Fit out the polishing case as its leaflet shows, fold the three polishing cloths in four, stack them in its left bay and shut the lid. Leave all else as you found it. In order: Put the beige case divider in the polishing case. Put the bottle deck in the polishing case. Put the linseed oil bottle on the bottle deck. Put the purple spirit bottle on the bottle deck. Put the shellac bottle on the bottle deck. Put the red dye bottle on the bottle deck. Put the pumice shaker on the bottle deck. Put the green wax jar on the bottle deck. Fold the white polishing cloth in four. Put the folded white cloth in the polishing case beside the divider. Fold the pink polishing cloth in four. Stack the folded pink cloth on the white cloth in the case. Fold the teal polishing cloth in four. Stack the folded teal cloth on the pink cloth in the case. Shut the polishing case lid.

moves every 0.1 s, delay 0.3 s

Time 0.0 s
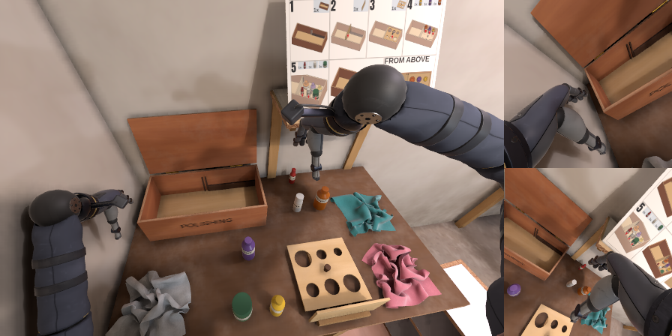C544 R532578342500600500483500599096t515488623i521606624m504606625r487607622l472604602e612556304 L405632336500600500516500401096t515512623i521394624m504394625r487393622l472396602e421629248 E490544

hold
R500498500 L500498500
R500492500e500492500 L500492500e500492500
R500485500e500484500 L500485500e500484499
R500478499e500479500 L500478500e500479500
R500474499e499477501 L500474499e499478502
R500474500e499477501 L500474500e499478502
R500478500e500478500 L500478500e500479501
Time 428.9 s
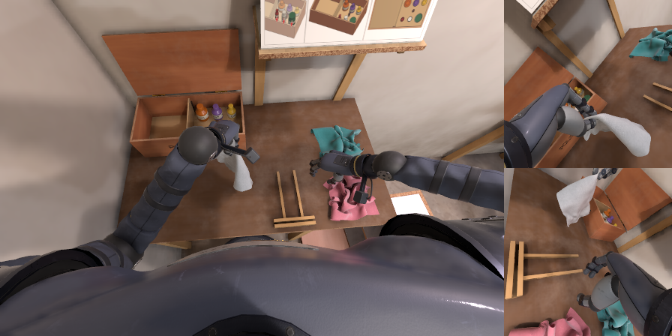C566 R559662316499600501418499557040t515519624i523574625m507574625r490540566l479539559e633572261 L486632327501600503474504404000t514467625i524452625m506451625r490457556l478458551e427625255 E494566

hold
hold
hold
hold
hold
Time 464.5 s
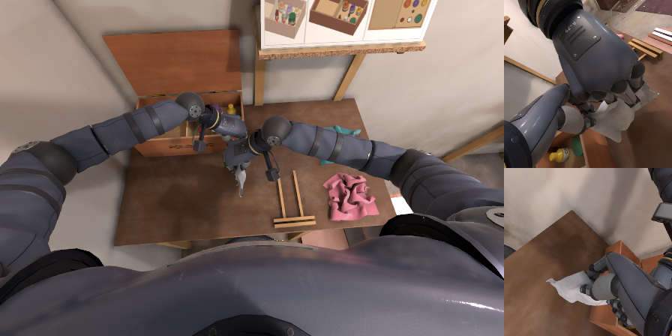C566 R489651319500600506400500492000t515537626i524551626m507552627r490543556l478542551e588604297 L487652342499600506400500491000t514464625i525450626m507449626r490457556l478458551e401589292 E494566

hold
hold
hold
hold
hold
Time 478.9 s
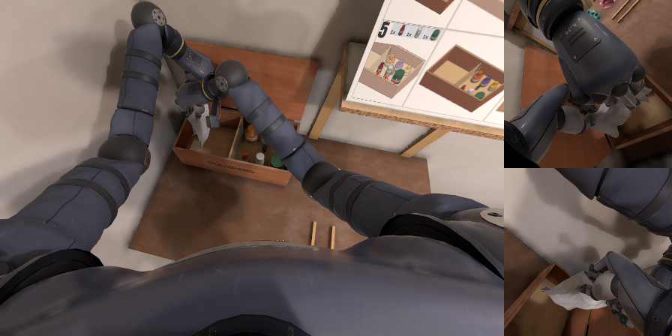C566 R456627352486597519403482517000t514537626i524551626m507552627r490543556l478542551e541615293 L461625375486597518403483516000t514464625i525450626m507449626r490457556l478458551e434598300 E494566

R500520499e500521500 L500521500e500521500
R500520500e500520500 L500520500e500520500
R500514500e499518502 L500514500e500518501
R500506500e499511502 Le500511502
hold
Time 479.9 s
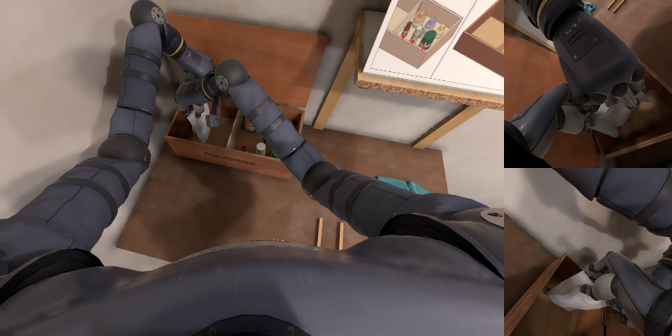C566 R456626352486597519403482517000t514537626i524551626m507552627r490543556l478542551e541613294 L461624375486597518403483516000t514464625i525450626m507449626r490457556l478458551e434596301 E494566

hold
hold
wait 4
R497501500500500501500 L497501500500500501500
R494503501501500502500e504499503 L493503501501500502500e491499499
R490504501502499503500e507497506 L489505501502499504500e485498499
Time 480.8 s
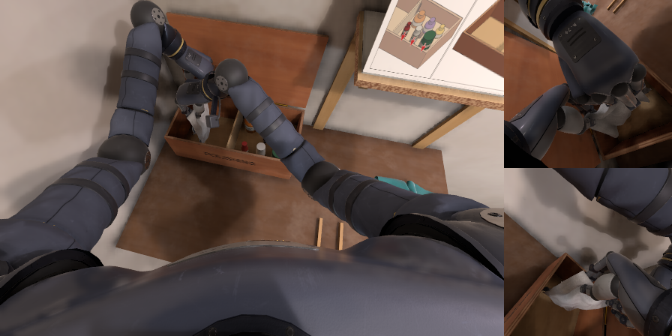C566 R456626352486597519403482517000t515537626i524551626m507552627r490543556l478542551e541613293 L461624375486597518403483516000t514464625i525450626m507449626r490457556l478458551e434597301 E494566

R487505502502499504500e507496507 L486506502502499505500e482498498
R486507502501499506500e506497507 L486508502502499505500e483497498
R487509501501499506500e507497506 L487510501502499505500e483497498
R488510501502499506500e507497505 L488512501501499505500e485498497
R489511501502500505500e503500501 L489513500501500505500e490500497
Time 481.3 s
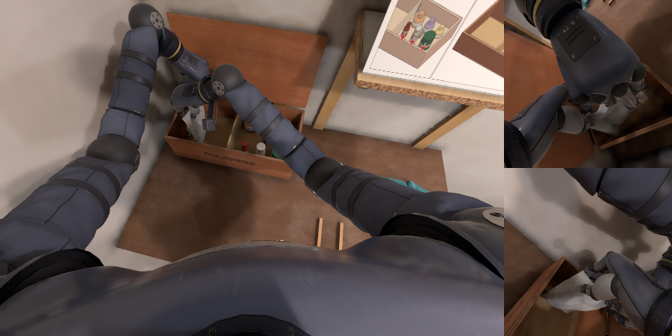C566 R450628353479596520404476515000t515537626i524551626m507552627r490543556l478542551e544612296 L455627376479596520404476515000t514464625i525450626m507449626r490457556l478458551e427596300 E494566

R491513500501500504500e503500501 L491514500501500504500
R493514499501499504500e505499502 L493515500501499503500
R497515499e505500501 L497516499
R500516499 L500517499
R502516499 L502517499
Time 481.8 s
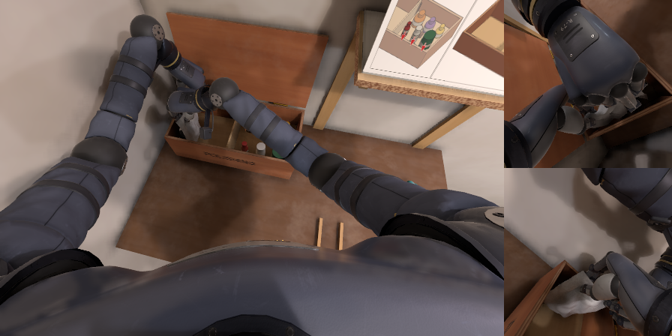C566 R445635353471593523406468513000t515537626i524551626m507552627r490543556l478542551e546611298 L449634376471593522406468513000t514464625i525450626m507449626r490457556l478458551e422596298 E494566

R504515498500500499500 L504516498500501499500
R506515497499501497500 L506515498500501497500
R507513498499501496500 L508514497499501496500
R507511498499501495500 L508512498499501495500
R507509499499501496500 L507510498499501495500
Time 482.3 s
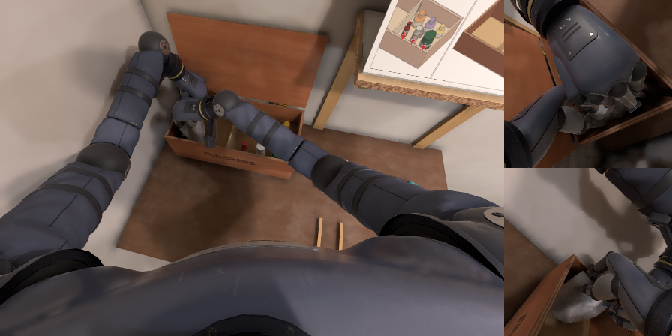C566 R446643353472593522406469514000t515537626i524551626m507552627r490543556l478542551e547612296 L450643375472594522406469513000t514464625i525450626m507449626r490457556l478458551e424599296 E494566

R506506499500500497500 L505507499
R504504499500500498500 L504505499500500498500
R502502499
hold
hold
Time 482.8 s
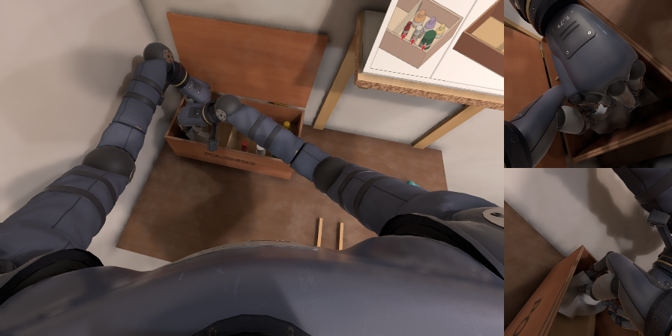C566 R449647352479595522404475515000t515537626i524551626m507552627r490543556l478542551e548613296 L454648374479596521404476515000t514464625i525450626m507449626r490457556l478458551e425600296 E494566

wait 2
R502502499500500498500 L502502499500500499500
R505504499499501497500 L505505499500501497500
R507507498499501495500 L508508498499501495500
R510510498499501494500 L510509498499501494500
R510510498499501494500 L510509498499501494500
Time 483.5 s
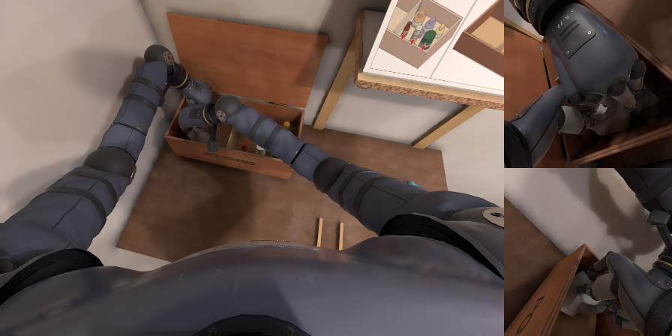C566 R451648352481596521404477516000t515537626i524551626m507552627r490543556l478542551e549613296 L455649374481596521404478515000t514464625i525450626m507449626r490457556l478458551e426601295 E494566

R511510497499501494500 L511509497499501494500
R510509497498501493500 L511509497499501494500
R510509498498501493500 L510509498499501493500
R509508498499501494500 L509508498499501493500
R509508498499502494500i498493498 L509508498498501494500
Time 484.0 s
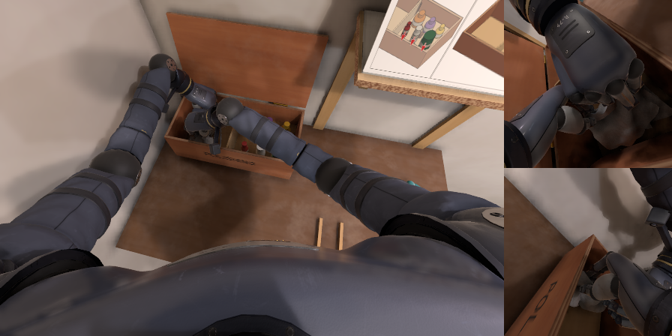C566 R456654350493598519402489518000t515537626i524551626m507552627r490543556l478542551e550613296 L461654373492598519402489517000t514464625i525450626m507449626r490457556l478458551e428602295 E494566

R509508498499501493500 L510508498498501494500
R509507498499501493500 L510507498499501493500
R509506498499501494500 L508507498499501493500
R509506498498501494500 L508506498499501494500
R509506498498501493500 L509506498499502494500
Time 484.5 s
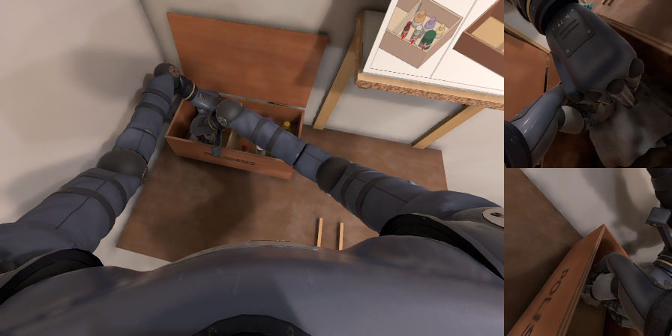C566 R462658349505598517402501520000t514536626i524551626m507552627r490543556l478542551e550613296 L466659372505599516402502519000t514464625i525450626m507449626r490457556l478458551e431602296 E494566

R508506498499501493500 L508506498499501494500
R507505498499501495500 L507505498499501495500
R506505498499501496500 L506505498499501495500
R504504499499501496500 L505504499499501496500
R503502499 L503502499
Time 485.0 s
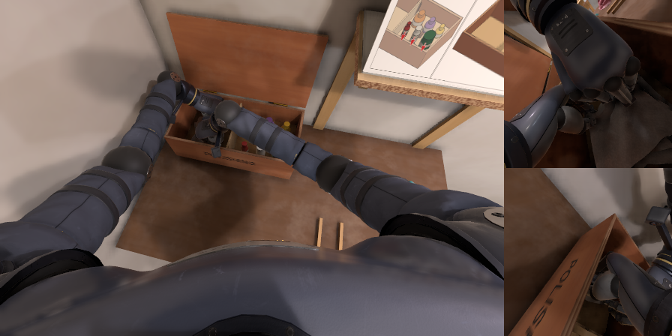C566 R467662348516598514403513522000t514536626i524551626m507552627r490543556l478542551e550612297 L471662370516598514403513521000t514464625i525450626m507449626r490457556l478458551e434601297 E494566

R502501500500500499500 L502501500500500499500
L500501499
hold
hold
hold
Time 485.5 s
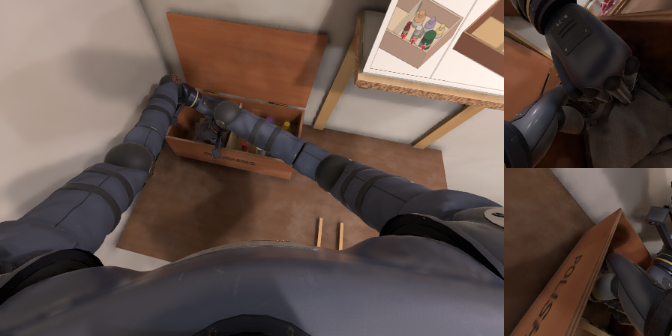C566 R468663348520597513404516522000t514536626i524551626m507552627r490543556l478542551e550612297 L473663370520597513404517522000t514464625i525450626m507449626r490457556l478458551e436600298 E494566

R499501500500500502500 L500501500500500502500
R499503500499500504500 L500503501500499504500
R500505500499500504500 L500504501499499505500
R500505500500499505500 L499504500499500505500
R500504500500499505500 L499504500500500505500
R500504501499499505500 L499505501500499504500
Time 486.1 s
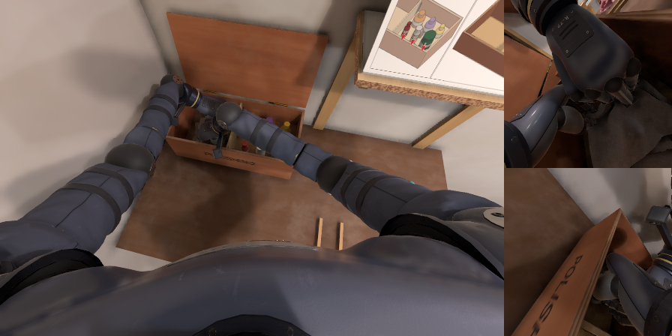C566 R468664348516598513403513522000t514536626i524551626m507552627r490543556l478542551e551613296 L473664370516598513403513521000t514464625i525450626m507449626r490457556l478458551e436600298 E494566

R499503500
L500501500500500501500
hold
hold
R499500500t502517495m499492496 Lt502487496
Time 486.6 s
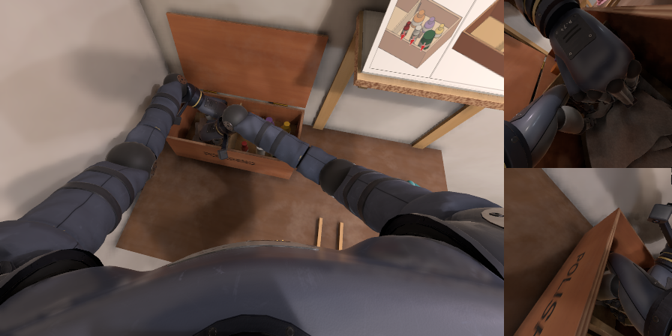C566 R467666348509599512402507521000t514536626i524551626m507552627r490543556l478542551e552614295 L472665371510599512402507521000t514464625i525450626m507449626r490457556l478458551e436600299 E494566

Rt501510496i499500499m499498497r500499502l500499501 L499502500t501492497i499501499m499502498r500501502l500501501
R499500500t501497499i500512501m499510499r500499504l501498505 Lt501501498i500490501m499493499r500501503l501503503
R498500501t501488499i500519501m499518499r500497507 L498501500t501507499i500487500m500487499r500502508l501502507
Rt501485499i500519500m500518500r500498507l501499506 Lt501509500i500484500m500487500r500501505
R499500500i500517497r500499505l500499504 L499500500i499491499l500500504
R499500500t500495500i499511497m500504500r500500502 L499499500t500503500i499497500m500497500r500500502l500500502
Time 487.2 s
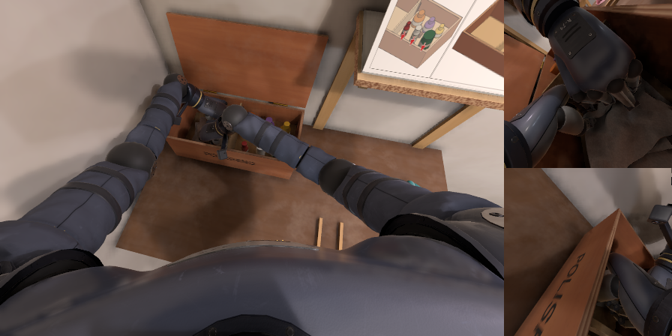C566 R467666348509599512402507521012t515533625i524559627m506561626r490541560l479540555e552614295 L471666370510599512402507521008t515465624i524443626m506442625r490459560l479461555e436600298 E494566

Rt500499500i499508498r500500502l500500501 L499499501
R499500500i500499501r500500501l500500501 Lr500500502
R499500500i501495502 L499500500r500500502
hold
R500500500
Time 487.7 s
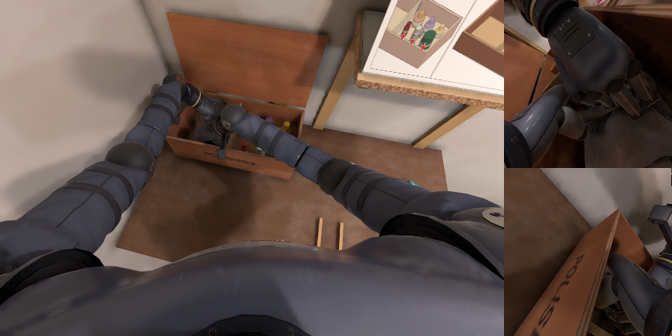C566 R466665348509599512402507521037t515522624i523577624m506572626r490540566l479539559e551613295 L471666371510599512402507521022t515472624i523435626m506434625r490459565l479461559e436599299 E494566

hold
Ri500499500
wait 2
R500495500 L500494500
R500488500501500499500 L499488500
R499480500 L498481500500500499500
R497476499 L498476501501500499500
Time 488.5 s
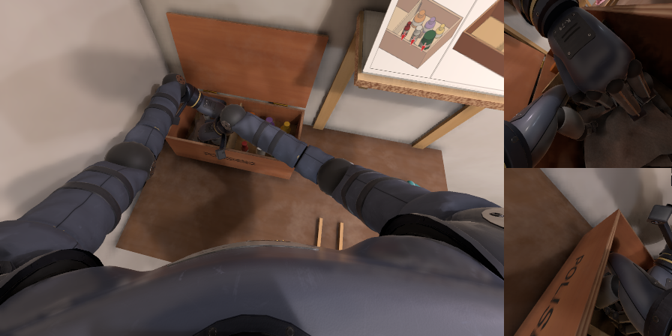C566 R466665348509599512402507521034t515522624i524571626m506572626r490540566l478539560e551613296 L471665371510599512402507521023t515472624i523435626m506434625r490459566l479461559e436600298 E494566

R497473500501500500500 L498474501
R498473500 L498474500
R498474500 L498474501500500501500
R498474500500500501500 L498474501
R497473500500500502500 L498474501500499502500
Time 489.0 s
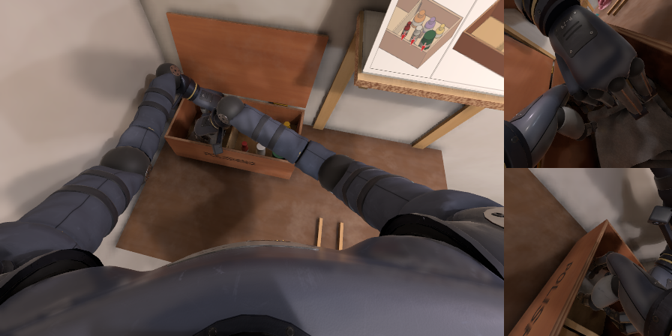C566 R465654348510599514402507521034t515522624i524571626m506572626r490540566l478539560e552611298 L470654371511599513402508521023t515472624i523435626m506434625r490459566l479461559e432601296 E494566

R497473500500500502500 L498474500500499502500
R497473499500499502500 L498473500501500502500e490494503
R498474499501499502500 L497474500501500502500e486491504
R498477499501500502500 L497477500500500503500e485489505
R498481499500500502500 L498481500500499502500e487490504
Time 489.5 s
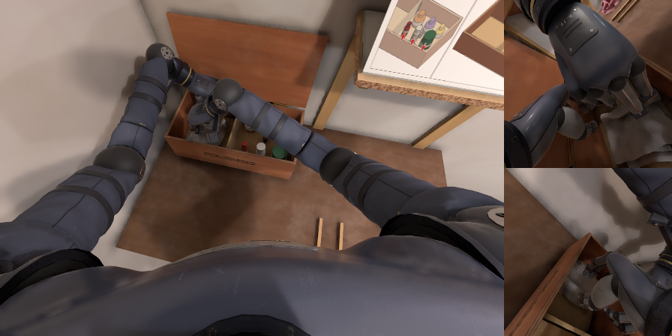C566 R464639348507599514402504521034t515522624i524571626m506572626r490540566l478539560e551608302 L469640371508599514402505520023t515472624i523435626m506434625r490459566l479461559e428600297 E494566

R498485499500500502500 L499485500500499501500e492493503
R499489499500500502500 L500490500500500501500
L499495500
R500499500
R500500500
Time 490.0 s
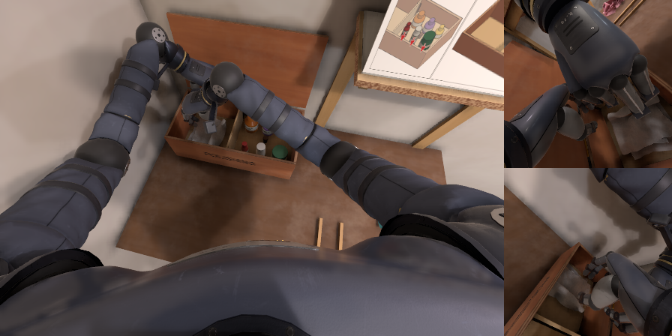C566 R463629348503599515402500520034t515522624i524571626m506572626r490540566l478539560e551607303 L467630371504599515402501519023t515472624i523435626m506434625r490459566l479461559e423596299 E494566

hold
hold
hold
R505500499t500505500i500494500m500494500
R509500498
R507500498t500505500i500494500m500494500
